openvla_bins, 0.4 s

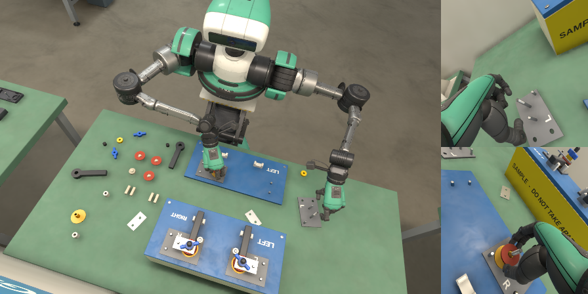R -12 91 1047, -2 46 89, 24 87 -44, 36, tips 16 20 124, 24 72 126, 6 70 125, -10 43 56, -22 42 51. L 372 228 964, -10 53 84, 1 -85 53, 32, tips 16 -15 108, 16 -79 108, 6 -44 74, -10 -41 66, -22 -39 59. Base. Camera 990, 8 -52 -85

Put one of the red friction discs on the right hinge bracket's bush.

128 128 130 118 122 130 57 128 128 128 128 128 128 128 128 128 128 128 128 128 128 128 128 128 128 128 128 128 84 128 128 128 128 128 128 128 128 128 128 128 128 128 128 128 128 128 128
